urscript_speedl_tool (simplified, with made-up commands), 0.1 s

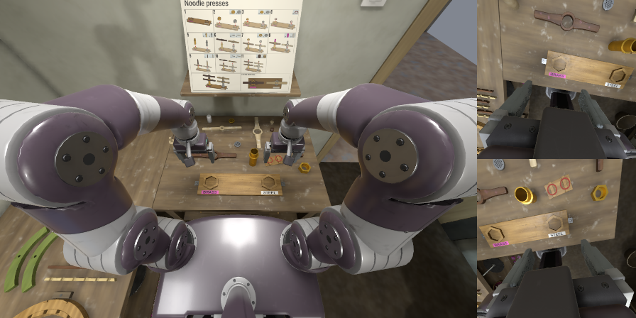R 152 500 328, 0 100 4, 100 0 0, 94. L -147 500 326, 1 100 5, 100 -1 0, 94. Base. Head 0 57. Camera 742, 0 84 55, 100 0 0

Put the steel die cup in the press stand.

right: speedl(in_tool([0.030, 0.060, -0.039, 0.00, 0.00, -0.09]), a=5)
right: rq_move(0)
left: speedl(in_tool([0.070, -0.020, -0.036, 0.00, 0.07, -0.09]), a=5)
left: rq_move(0)
set_base([0.000, 0.000, 0.00])
set_head([0.00, 0.00])
